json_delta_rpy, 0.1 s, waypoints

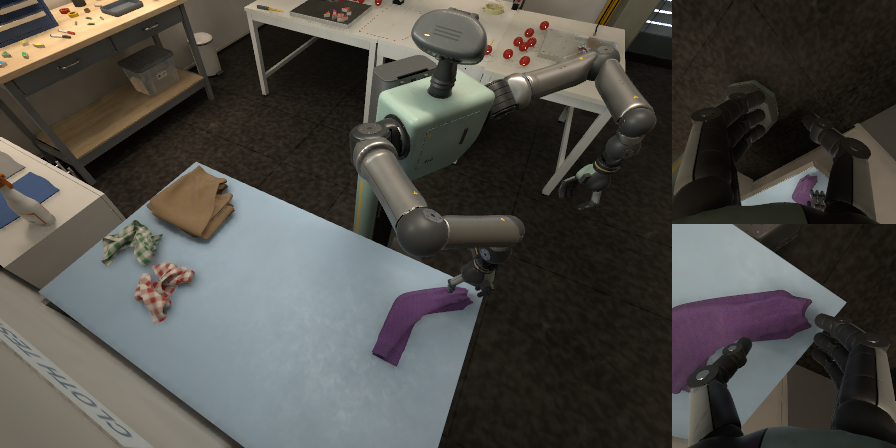R 455 -73 881, 0 -1 -100, 40 91 -1, 73, tips 0 -48 145, 23 43 147, 0 43 147, -23 42 147. L 406 421 994, 0 0 -100, 97 -23 0, 43, tips 0 31 145, 23 -30 146, 0 -30 147, -23 -30 147. Base. Camera 649 -659 1824, -53 29 -80, 48 88 0

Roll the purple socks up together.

{"right": {"position": {"x": 1.1, "y": 8.0, "z": -3.4}, "rotation": {"roll": 0.1, "pitch": -0.3, "yaw": 0.2}, "grip": 0.56, "thumb": {"thumb_x": 0.0, "thumb_y": 1.8, "thumb_z": -0.2}, "index": {"index_x": 0.0, "index_y": -1.0, "index_z": 0.0}, "middle": {"middle_x": 0.0, "middle_y": -1.2, "middle_z": -0.1}, "ring": {"ring_x": 0.0, "ring_y": -0.8, "ring_z": 0.0}}, "left": {"position": {"x": -0.7, "y": -0.1, "z": -0.1}, "grip": 0.35, "thumb": {"thumb_x": 0.0, "thumb_y": 1.1, "thumb_z": -0.6}, "index": {"index_x": 0.0, "index_y": -0.1, "index_z": -0.1}, "middle": {"middle_x": 0.0, "middle_y": 0.3, "middle_z": -0.7}, "ring": {"ring_x": 0.0, "ring_y": 0.4, "ring_z": -0.5}}, "base": {"forward": -0.1, "left": -0.1, "turn_left": 0.0}}
